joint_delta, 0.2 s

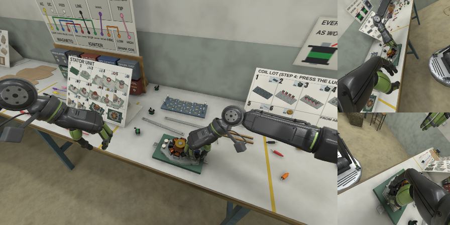R joints 78 37 -93 91 112 -57 -58, 447 -66 859, 0 0 -100, -20 98 0, 19, tips 14 24 125, 24 55 126, 7 61 127, -10 40 66, -21 39 59. L joints 124 81 -118 123 116 -60 -33, 360 254 1005, -1 1 -100, -36 93 1, 24, tips 15 -27 124, 24 -66 125, 6 -66 126, -10 -41 66, -21 -39 60. Torso joints 404. Base. Head 6 41. Camera 106 10 1381, 75 7 -66, 10 -100 0

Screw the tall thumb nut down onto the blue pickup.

R546544423593386649768482t502515497i499496497m499490495r500500497l500500498 L499499499500499502500501t500501500r500500499l500500500 T501 B500500500 E501500
